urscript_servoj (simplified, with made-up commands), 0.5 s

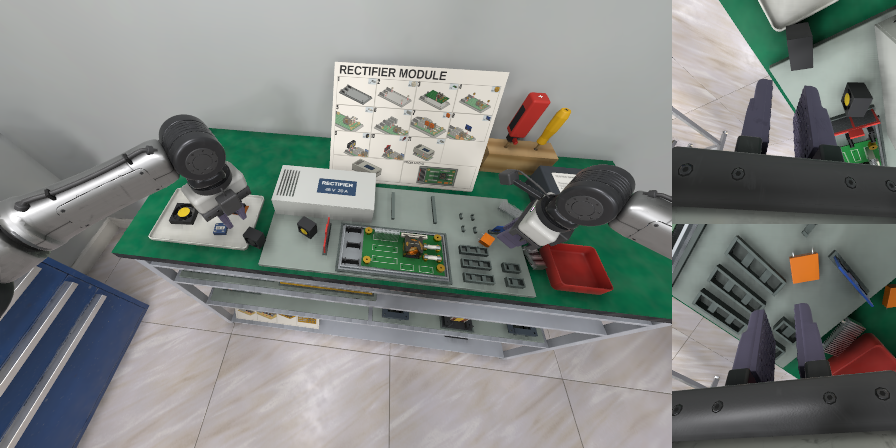R joints 88 75 -94 110 87 -73 -5, 483 -406 106, 18 10 -98, 65 -76 4, 20. L joints 89 38 -86 96 89 -94 -82, 555 179 151, 0 0 -100, 64 -76 0, 21. Torso joints 280. Camera 230 -6 587, 55 -5 -84, -9 -100 0
right: servoj([1.5446, 1.3014, -1.6339, 1.9211, 1.5100, -1.2824, -0.0907])
right: rq_move(201)
left: servoj([1.5506, 0.6552, -1.4974, 1.6671, 1.5580, -1.6335, -1.4300])
left: rq_move(197)
set_torso([0.280])

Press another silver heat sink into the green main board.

right: servoj([1.4758, 1.4848, -1.6078, 1.8260, 1.5805, -1.1651, -0.1457])
left: servoj([1.5510, 0.6547, -1.4976, 1.6656, 1.5579, -1.6343, -1.4311])
